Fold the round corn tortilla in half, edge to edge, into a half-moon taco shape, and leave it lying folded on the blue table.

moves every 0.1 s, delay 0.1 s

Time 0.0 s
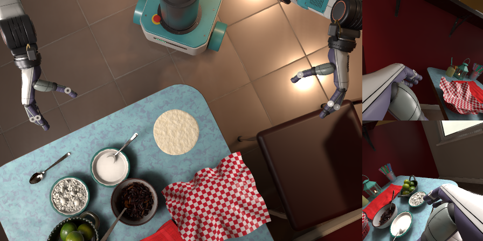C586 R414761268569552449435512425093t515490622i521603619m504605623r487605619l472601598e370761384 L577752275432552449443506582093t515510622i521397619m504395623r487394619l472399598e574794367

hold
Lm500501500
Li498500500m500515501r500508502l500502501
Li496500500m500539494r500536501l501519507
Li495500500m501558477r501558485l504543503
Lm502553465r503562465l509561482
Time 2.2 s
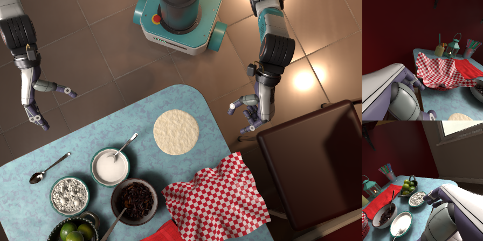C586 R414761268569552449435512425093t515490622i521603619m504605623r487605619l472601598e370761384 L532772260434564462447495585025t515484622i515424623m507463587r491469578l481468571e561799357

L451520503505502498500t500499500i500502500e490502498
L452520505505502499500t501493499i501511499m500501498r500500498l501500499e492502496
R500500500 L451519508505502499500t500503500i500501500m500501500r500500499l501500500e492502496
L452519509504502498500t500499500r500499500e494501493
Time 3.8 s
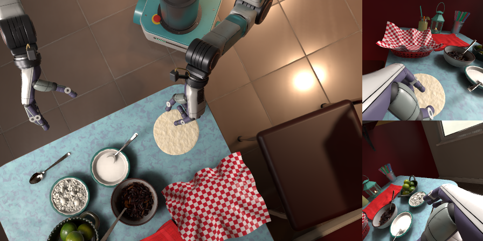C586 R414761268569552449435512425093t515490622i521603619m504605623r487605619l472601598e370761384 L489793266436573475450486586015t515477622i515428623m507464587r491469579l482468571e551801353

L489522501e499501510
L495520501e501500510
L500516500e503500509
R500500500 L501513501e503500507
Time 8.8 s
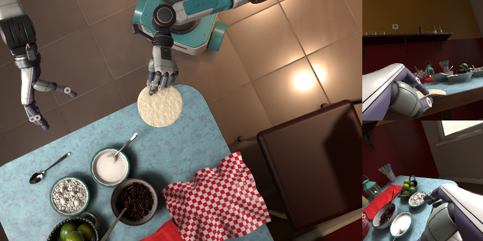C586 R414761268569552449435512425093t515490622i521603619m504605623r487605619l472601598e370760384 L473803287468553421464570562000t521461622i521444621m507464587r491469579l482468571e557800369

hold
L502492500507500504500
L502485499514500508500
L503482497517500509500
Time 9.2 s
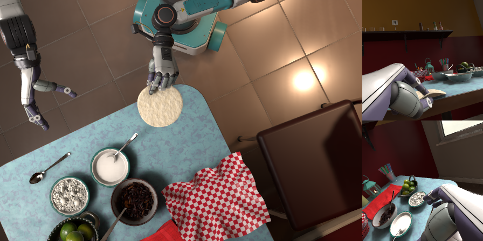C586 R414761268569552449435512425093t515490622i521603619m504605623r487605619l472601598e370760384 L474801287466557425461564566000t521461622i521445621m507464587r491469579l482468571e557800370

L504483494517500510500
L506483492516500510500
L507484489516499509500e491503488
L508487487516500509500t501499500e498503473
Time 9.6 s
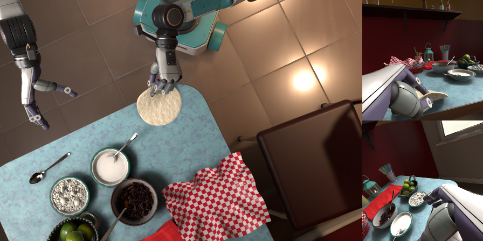C586 R414761268569552449435512425093t515490622i521603619m504605623r487605619l472601598e370761384 L475795285457568441454539580000t520462622i521445621m507464587r491469579l482468571e553801371

L509490485516500510500e501502469
L511494484517500510500e498501475
R500499500 L511498483517500510500e496500480
L511502482517500509500
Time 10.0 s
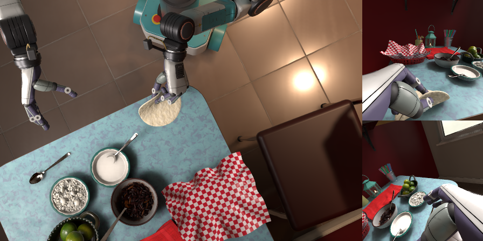C586 R414761268569552449435512425093t515490622i521603619m504605623r487605619l472601598e370761384 L479791278446574459450511586000t521462623i521446621m507464587r491469579l482468571e552801360

L511505482516500509500
L510509484516500510500
L509511487517500510500
L507511489517500510500
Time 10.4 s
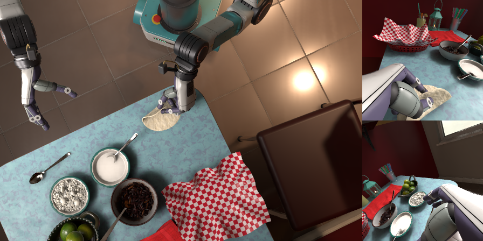C586 R414761268569552449435512425093t515490622i521603619m504605623r487605619l472601598e370761384 L483794271435573478450482585000t521462623i521446621m507464587r491469579l482468571e551801353

L505510492515500509500
L503506496509500505500
R500500500
R500500500
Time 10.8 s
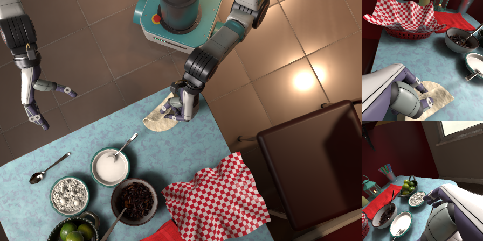C586 R414761268569552449435512425093t515490622i521603619m504605623r487605619l472601598e370761384 L485798269428569491454462580000t521462623i521446621m507464587r491469579l482468571e549801350

L501499501500500500500
R501499500
hold
L500501500501500500500
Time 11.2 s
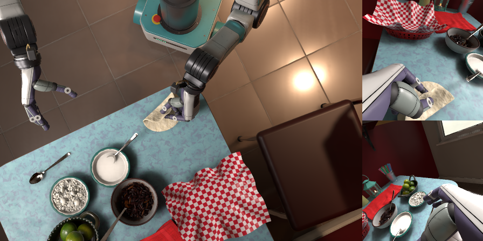C586 R415761268569552449435512425093t515490622i521603619m504605623r487605619l472601598e370761384 L485798269428569491454462580000t521462623i521446621m507464587r491469579l482468571e549801350

L502506496507500504500
L504510492512500507500e499499491
R500500500 L505508490510500506500
L506504490505500503500
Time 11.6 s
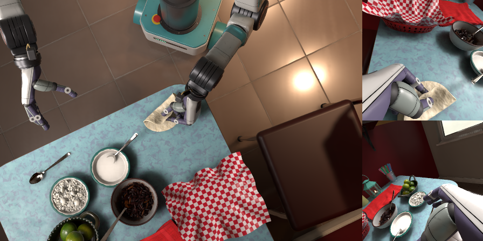C586 R414761268569552449435512425093t515490622i521603619m504605623r487605619l472601598e370761384 L486801267423564499456450575000t521462623i521446621m507464587r491469579l482468571e548801348

L506502491
L505501492
L503500495
hold
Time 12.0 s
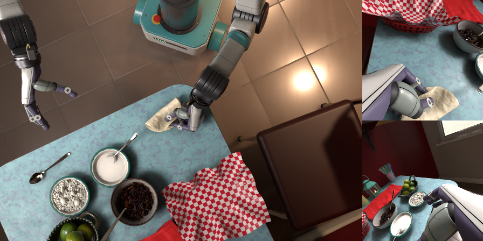C586 R414761268569552449435512425093t515490622i521603619m504605623r487605619l472601598e370761384 L488801263423563500457447573000t521462623i521446621m507464587r491469578l482468570e549800344

hold
hold
L500499497493500496500t494499499i497499500
L500498494486500492500t493502499i494494501
L501497494484500491500t492507498i492490501
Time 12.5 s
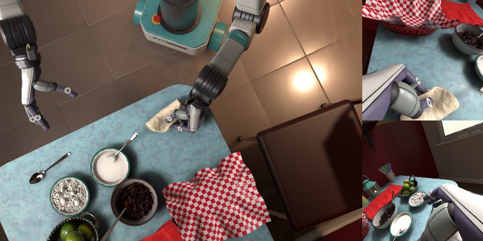C586 R414761268569552449435512425093t515490622i521603619m504605623r487605619l472601598e370761384 L488801262425566496455454577000t518462622i520445621m507464587r491469578l482468570e549800344

L501497496483500491500t497510499i495488501
L501499498483500490500t500511500i498489501
R500499501 L501501500484500490500t501511501i499490501
L500501501485500491500t501508501i500493500
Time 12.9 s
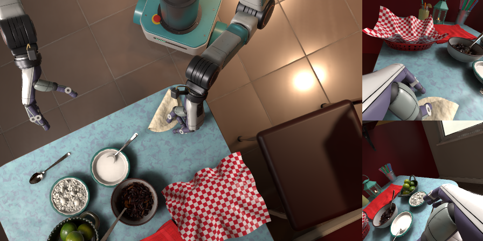C586 R415761268569552449435512425093t515490622i521603619m504605623r487605619l472601598e370761384 L489801260436574478450482585009t514472621i515432623m507464587r491469578l482468570e553800349

R499500500 L498501501486500493500
L498500501492500496500
hold
L500495500
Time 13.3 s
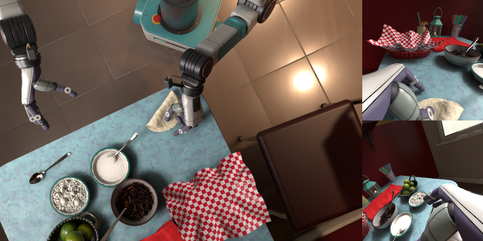C586 R414761268569552449435512425093t515490622i521603619m504605623r487605619l472601598e370761384 L489801259442575467450500586018t515478622i515426623m507464587r491469578l482468570e554801354

L501488500502500501500e501499492
L501477502504500503500e499498485
L502468503505500504500
L503462507506500504500
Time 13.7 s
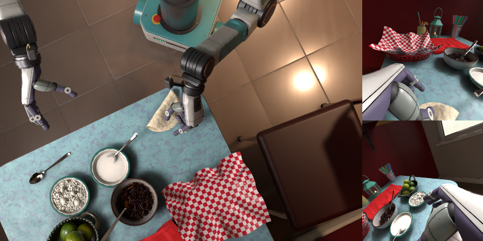C586 R415761268569552449435512425093t515490622i521603619m504605623r487605619l472601598e370761384 L489794260440574469450495586018t515478622i515426623m507464587r491469578l482468570e554800350

R500499500 L503462511508500504500
L504468513508500504500
L504477513506500503500
L502487508
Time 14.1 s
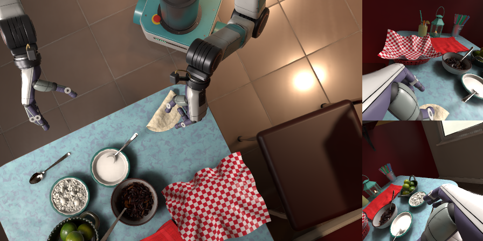C586 R414761268569552449435512425093t515490622i521603619m504605623r487605619l472601598e370761384 L490779265436573477450483585018t515478622i515426623m507464587r491469578l482468570e548800341

L501496503
hold
hold
hold
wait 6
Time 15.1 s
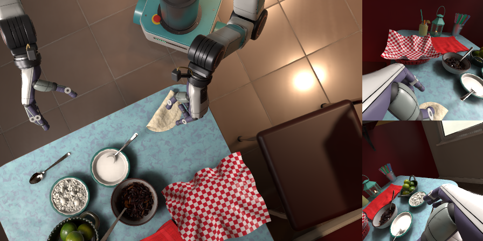C586 R414761268569552449435512425093t515490622i521603619m504605623r487605619l472601598e370761384 L491778266435573478450482585018t515478622i515426623m507464587r491469578l482468570e547799340

hold
hold
hold
hold
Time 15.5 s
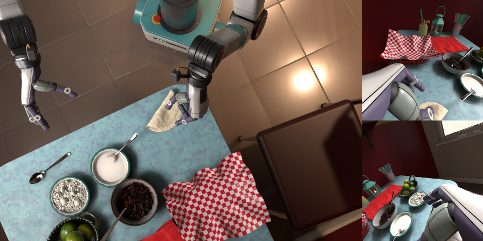C586 R414761268569552449435512425093t515490622i521603619m504605623r487605619l472601598e370761384 L491778266435573478450482585018t515478622i515426623m507464587r491469578l482468570e547799340

L500500500501500500500
hold
R500500500
L500499500
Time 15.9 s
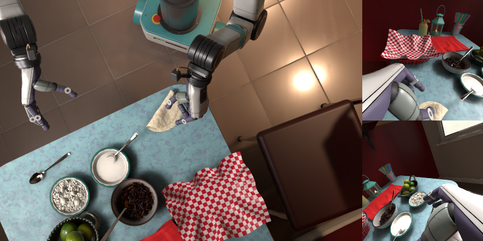C586 R415761268569552449435512425093t515490622i521603619m504605623r487605619l472601598e370761384 L491778266435573479450481585018t515478622i515426623m507464587r491469578l482468570e547799339

hold
hold
hold
hold
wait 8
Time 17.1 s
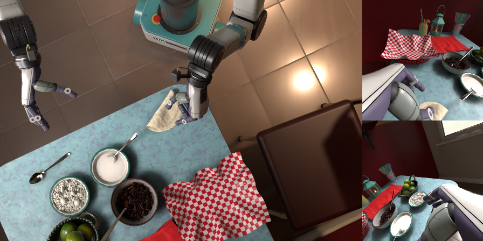C586 R414761268569552449435512425093t515490622i521603619m504605623r487605619l472601598e370761384 L491777266435573479450481585018t515478622i515426623m507464587r491469579l482468570e547799339

hold
hold
hold
L500499501
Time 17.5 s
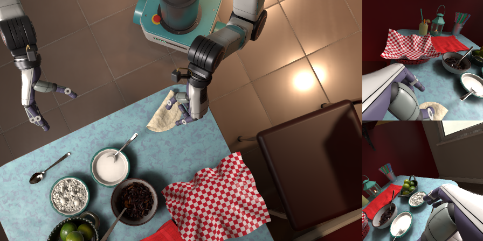C586 R415761267569552449435513425093t515490622i521603619m504605623r487605619l472601598e370761384 L491778266436573479450481585018t515478622i515426623m507464587r491469579l482468570e547799339

hold
L499500500
hold
hold
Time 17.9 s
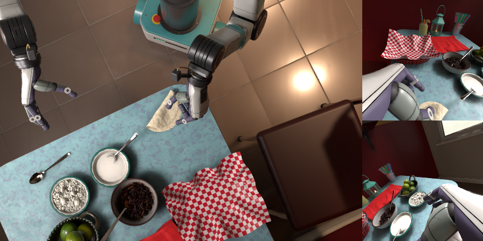C586 R414761268569552449435512425093t515490622i521603619m504605623r487605619l472601598e370761384 L491778266435573479450481585018t515478622i515426623m507464587r491469578l482468570e547799339

hold
hold
hold
hold
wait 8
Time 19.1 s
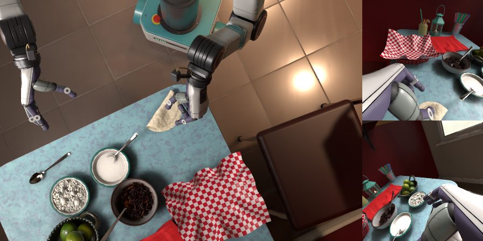C586 R414761268569552449435512425093t515490622i521603619m504605623r487605619l472601598e369761384 L491778266435573479451481585018t515478622i515426623m507464587r491469578l482468570e546799339

hold
hold
L501499501
hold
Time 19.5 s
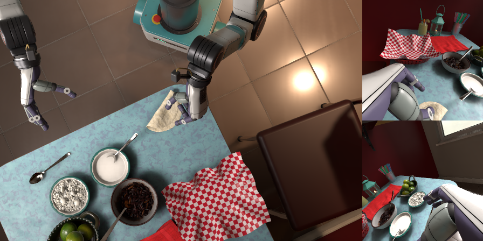C586 R414761268569552449435512425093t515490622i521603619m504605623r487605619l472601598e370761384 L490778266435573479451481585018t515478622i515426623m507464587r491469579l482468570e546799339

hold
hold
R501499499
hold
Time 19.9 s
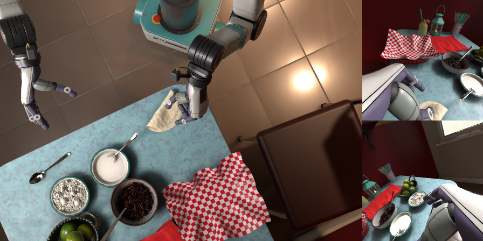C586 R414761268569552449435512425093t515490622i521603619m504605623r487605619l472601598e370761385 L491777266435573479451481585018t515478622i515426623m507464587r491469578l482468570e546799339

hold
hold
hold
hold
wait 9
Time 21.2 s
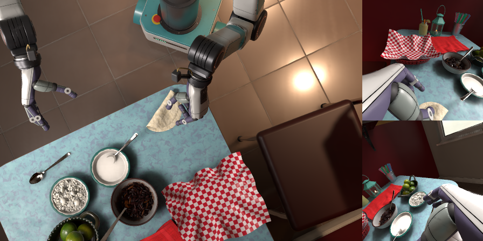C586 R414761268569552449435512425093t515490622i521603619m504605623r487605619l472601598e370761384 L491778266435573479450481585018t515478622i515426623m507464587r491469578l482468570e547799339

hold
hold
hold
hold
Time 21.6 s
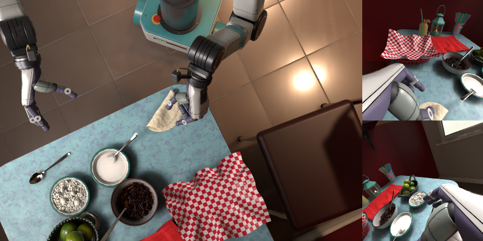C586 R415761267569552449435513425093t515490622i521603619m504605623r487605619l472601598e370761384 L491778266436573479450481585018t515478622i515426623m507464587r491469579l482468570e547799339

R499500501 L499500501
L498500501
hold
L494504503
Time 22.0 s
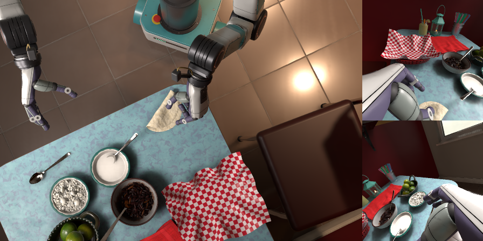C586 R414761268569552449435512425093t515490622i521603619m504605623r487605619l472601598e370761384 L491778266435573479451481585018t515478622i515426623m507464587r491469579l482468570e546799339

L485513509e498503512
R500499501 L477519514e503503514
R500499500 L476521515e508502510
L476521515e503502511
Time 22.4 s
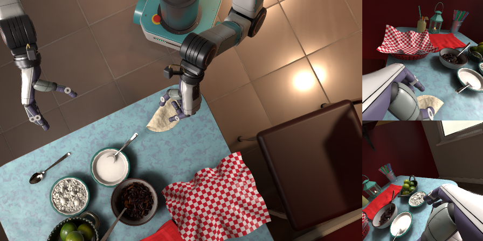C586 R414761268569552449435512425093t515490622i521603619m504605623r487605619l472601598e370760384 L484782270435573479450481585018t515478622i515426623m507464587r491469579l482468570e546800343

L475521515500500501500e498503512
L481521511e503502509
L493522504e509501509
L501519500e510500509
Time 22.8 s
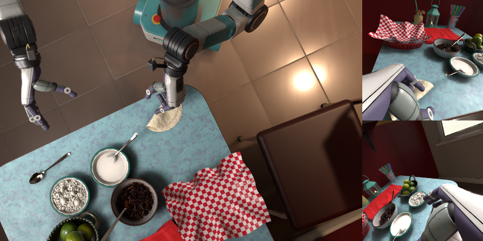C586 R414761268569552449435513425093t515490622i521603619m504605623r487605619l472601598e370761384 L474792276435573478450481585018t515478622i515426623m507464587r491469578l482468570e547801347

L503515499
L504510498
L506505496
L508502495
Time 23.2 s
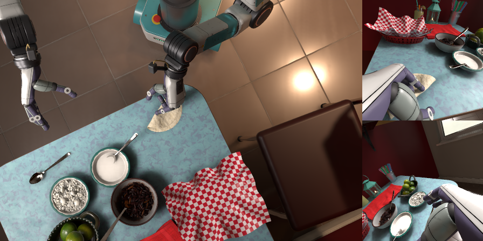C586 R414761268569552449435512425093t515490622i521603619m504605623r487605619l472601598e369761384 L475799275435573479450481585018t515478622i515426623m507464587r491469579l482468570e551801351

L509501495
L507500496
hold
hold
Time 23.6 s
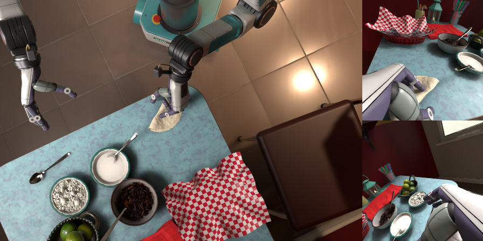C586 R414761268569552449435512425093t515490622i521603619m504605623r487605619l472601598e370761384 L479800273435573479451481585018t515478622i515426623m507464587r491469579l482468570e554800350

R500500500
R501500500
hold
hold
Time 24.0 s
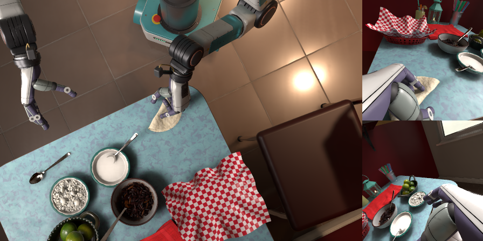C586 R414761268569552449435512425093t515490622i521603619m504605623r487605619l472601598e370761384 L479800273435573479450481585018t515478622i515426623m507464587r491469579l482468570e554800350

R500499500
hold
L503500499
L506501497
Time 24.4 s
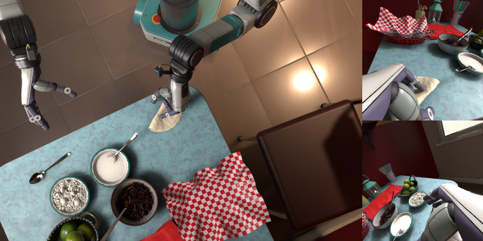C586 R414761268569552449435512425093t515490622i521603619m504605623r487605619l472601598e370761384 L479800273435573479450481585018t515478622i515426623m507464587r491469578l482468570e554800350

L507501496
L506500496
hold
hold
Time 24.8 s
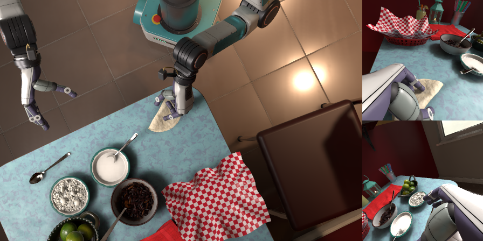C586 R414761268569552449435512425093t515490622i521603619m504605623r487605619l472601598e369761384 L481800271435573479451481585018t515478622i515426623m507464587r491469579l482468570e556800350

hold
R500500500
hold
hold
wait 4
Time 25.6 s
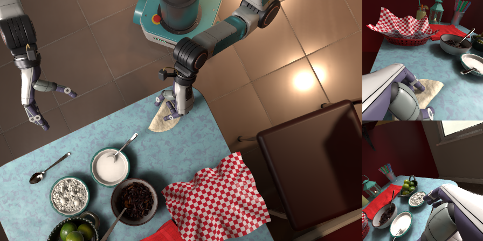C586 R414761268569552449435512425093t515490622i521603619m504605623r487605619l472601598e369761384 L481800271435573479451481585018t515478622i515426623m507464587r491469579l482468570e556800350

hold
hold
hold
L500500500
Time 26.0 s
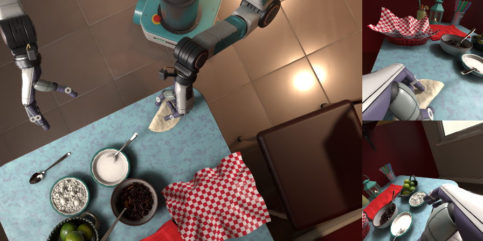C586 R415761268569552449435512425093t515490622i521603619m504605623r487605619l472601598e370761384 L482800271435573478450481585018t515478622i515426623m507464587r491469579l482468570e556800350

hold
L500500500
hold
hold
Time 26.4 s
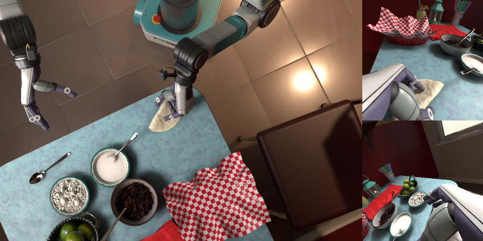C586 R414761268569552449435512425093t515490622i521603619m504605623r487605619l472601598e369761384 L482800271435573479451481585018t515478622i515426623m507464587r491469579l482468570e556800350

hold
hold
hold
hold
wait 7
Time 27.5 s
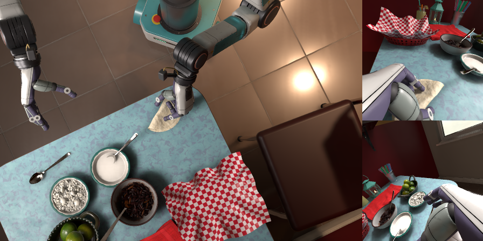C586 R414761268569552449435512425093t515490622i521603619m504605623r487605619l472601598e369761384 L481800271435573479451481585018t515478622i515426623m507464587r491469579l482468570e556800350

L501499501
hold
hold
hold
